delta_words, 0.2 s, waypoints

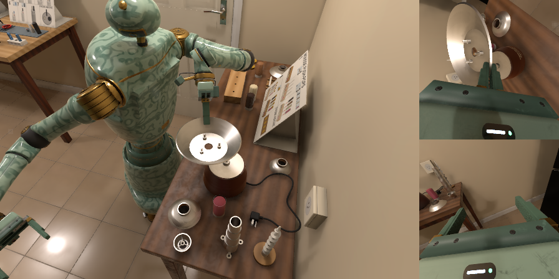R -507 687 192, 84 17 -52, -53 3 -85, 110. L -9 533 563, 5 71 -70, -5 70 71, 4. Base. Camera 792, 0 74 67, 100 0 0

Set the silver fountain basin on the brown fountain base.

R right 0 L right 11 down 19 away 5 ccw 5 close 4 B500500500
